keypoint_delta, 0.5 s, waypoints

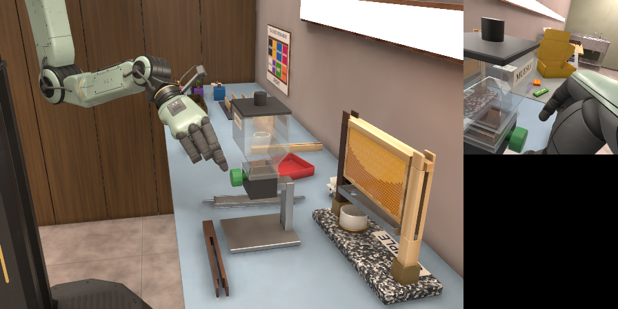R -30 358 863, 50 86 -9, 19 -21 -96, 33, tips 20 20 148, 19 92 150, 8 52 90, -13 48 79. Camera 1348, 0 37 93, 100 1 0

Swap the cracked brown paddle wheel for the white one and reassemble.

R520524498497502507500501499t500501500i500500500m500500501r500500500
